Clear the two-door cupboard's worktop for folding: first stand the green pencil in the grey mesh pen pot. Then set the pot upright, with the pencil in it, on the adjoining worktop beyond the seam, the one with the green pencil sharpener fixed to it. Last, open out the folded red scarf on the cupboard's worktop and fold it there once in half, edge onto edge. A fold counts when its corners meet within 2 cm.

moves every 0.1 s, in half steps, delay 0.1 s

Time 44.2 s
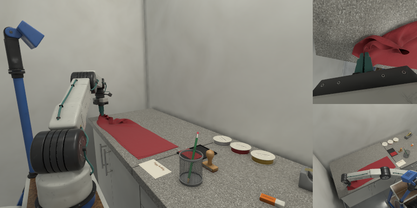C511 R397586590502600498586498448002

hold
hold
R524476509504488492500
R549454519506474485500
R557446523508470484500
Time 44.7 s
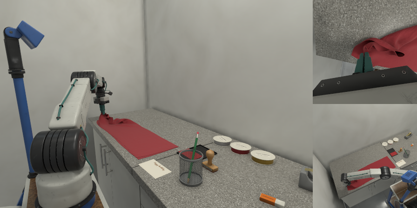C511 R399584591504600500587496452002

R557448523509470481500
R557446523509470481500
R554446522507470482500
R554446522507470482500
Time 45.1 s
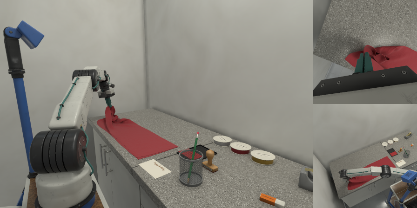C511 R413571597518598509596485475002

R554446522509468481500
R555446524509468481500
R553446525508470484500
R553448525508470484500
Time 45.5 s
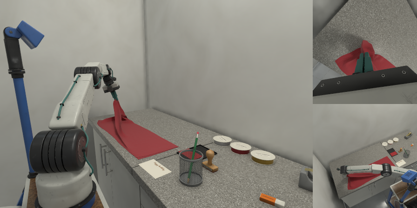C511 R425559602527594520596473497002

R553450525509470481500
R552460524509470481500
R549470526509470481500
R550484528509470481500
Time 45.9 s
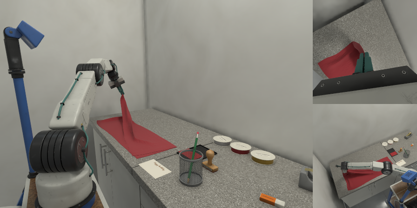C511 R436549607533589533590460517002

R549498529508470484500
R547510530508470484500
R547524533510468483500
R547538533509468481500
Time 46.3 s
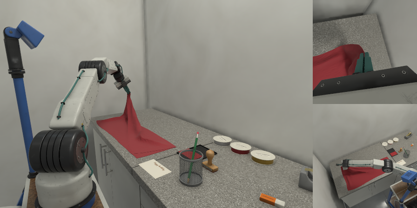C511 R447550614535582546578448534002

R544544532507470482500
R544552532508470484500
R545556534510470483500
R544554532509470481500
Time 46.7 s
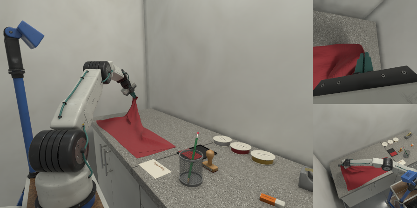C511 R456559620534575557563437546002

R542554533507470482500
R542554533508468484500
R544556532508468484500
R543554531510470483500
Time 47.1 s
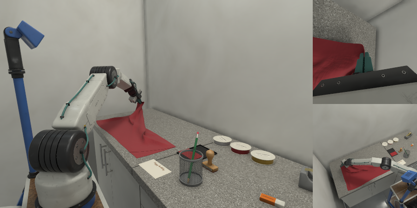C511 R466571628528568568542428554002

R541554532510470483500
R541556532507470482500
R540552530508472484500
R524530519506482491500
